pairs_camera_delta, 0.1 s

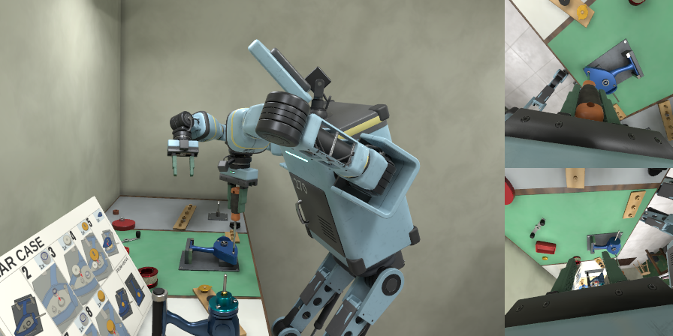R -250 17 1410, 9 93 -37, 96 2 29, 48. L -48 114 1144, -8 98 19, -73 -18 66, 32. Base. Camera 540, 7 -98 -19

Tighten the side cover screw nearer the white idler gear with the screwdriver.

R: position x=+0 y=+1 z=+0 rotation rx=+0.0 ry=+0.0 rz=-0.1 | L: position x=+0 y=+1 z=+0 rotation rx=-0.4 ry=+5.6 rz=+1.1 grip=-32 | base forward=+0 left=+0 turn_left=+0.0
